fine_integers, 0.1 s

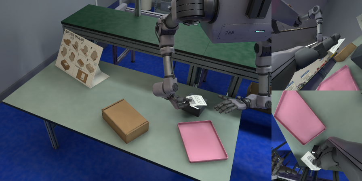R -90 -89 162, -20 97 -10, 2 -10 -99, 0, tips 15 41 124, 21 53 125, 5 51 126, -12 43 56, -28 40 51. L -11 77 128, 26 -76 -59, -7 60 -80, 45, tips 113 -46 54, 26 -106 124, 5 -106 125, -15 -99 122, -39 -101 104. Base. Camera 887 -526 1112, -75 10 -65, 11 99 1
-9002,-8869,16198,-16688,-1709,1565,0,1499,4148,12432,2097,5324,12481,500,5054,12575,-1176,4266,5554,-2778,4030,5064,-1127,7744,12844,-2619,26182,-13019,4490,11317,-4594,5399,2594,-10567,12435,500,-10601,12504,-1541,-9856,12185,-3948,-10091,10382,0,0,0

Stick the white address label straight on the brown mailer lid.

-9014,-9010,16213,-16697,-1707,1564,0,1689,5583,11885,1999,4550,12180,500,4374,12183,-1165,4270,5546,-2747,3997,5083,-1133,7601,12832,-2623,26175,-13023,4516,11251,-4590,5420,2598,-10509,12439,500,-10578,12507,-1541,-9892,12165,-3990,-10142,10350,-737,-4972,466
